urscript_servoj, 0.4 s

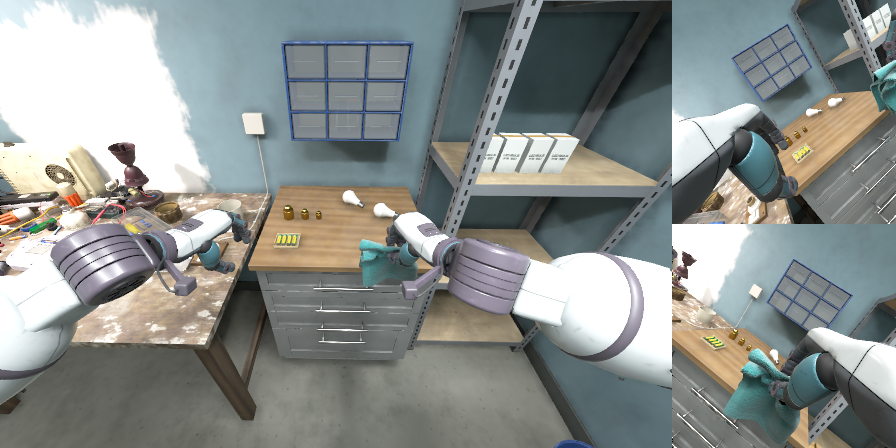R joints 82 61 -66 138 14 -67 70, 657 -141 997, 46 10 -88, 87 18 47, 1, tips 36 48 152, 29 74 155, 6 65 152. L joints 48 62 -22 137 33 -59 42, 647 229 1005, 41 -12 -91, -87 25 -42, 50, tips 21 -23 153, 29 -93 155, 6 -93 155. Torso joints 435. Base. Head 0 37. Camera 226 0 1402, 80 0 -60, 0 -100 0
servoj([1.4263, 1.0627, -1.1446, 2.4107, 0.2520, -1.1710, 1.2153]) # right
rq_move(254) # right
set_thumb([0.036, 0.048, 0.152]) # right
set_index([0.029, 0.074, 0.155]) # right
set_middle([0.006, 0.065, 0.152]) # right
servoj([0.8349, 1.0814, -0.3924, 2.3875, 0.5687, -1.0344, 0.7417]) # left
rq_move(149) # left
set_thumb([0.021, -0.023, 0.153]) # left
set_index([0.029, -0.093, 0.155]) # left
set_middle([0.006, -0.093, 0.155]) # left
set_torso([0.435])
set_base([0.000, 0.000, 0.0000])
set_head([0.0003, 0.6478])

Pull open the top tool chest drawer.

servoj([1.4257, 1.0663, -1.1442, 2.4111, 0.2527, -1.1643, 1.2140]) # right
rq_move(255) # right
set_thumb([0.025, 0.071, 0.143]) # right
set_index([0.029, 0.054, 0.147]) # right
set_middle([0.007, 0.062, 0.150]) # right
servoj([0.8372, 1.0795, -0.3941, 2.3886, 0.5667, -1.0386, 0.7416]) # left
set_index([0.030, -0.093, 0.155]) # left
set_base([0.005, -0.003, 0.0140])
